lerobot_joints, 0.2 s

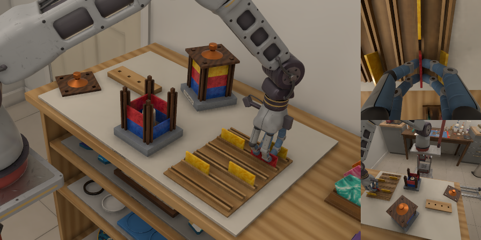R joints 29 57 80 1 43 -29, 789 -316 912, 0 1 -100, 100 0 0, 0, tips 19 -8 146, 18 8 146, -18 8 146, -18 -8 146. Torso joints 534. Camera -44 -733 1624, 62 54 -57, 68 -73 5
{"j1.pos": 28.6, "j2.pos": 57.0, "j3.pos": 80.0, "j4.pos": 0.5, "j5.pos": 43.2, "j6.pos": -29.3, "grip.pos": 0, "thumb_x.pos": 18.8, "thumb_y.pos": -8.5, "thumb_z.pos": 145.8, "index_x.pos": 18.4, "index_y.pos": 8.0, "index_z.pos": 145.8, "middle_x.pos": -18.4, "middle_y.pos": 8.1, "middle_z.pos": 146.1, "ring_x.pos": -18.4, "ring_y.pos": -8.2, "ring_z.pos": 146.2, "t1.pos": 533.5}

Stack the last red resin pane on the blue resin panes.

{"j1.pos": 28.6, "j2.pos": 56.5, "j3.pos": 80.1, "j4.pos": 0.5, "j5.pos": 43.5, "j6.pos": -29.3, "grip.pos": 0, "thumb_x.pos": 18.9, "thumb_y.pos": 1.0, "thumb_z.pos": 141.5, "index_x.pos": 18.4, "index_y.pos": -8.3, "index_z.pos": 138.7, "middle_x.pos": -18.4, "middle_y.pos": -7.2, "middle_z.pos": 138.8, "ring_x.pos": -18.4, "ring_y.pos": 8.9, "ring_z.pos": 138.6, "t1.pos": 533.5}
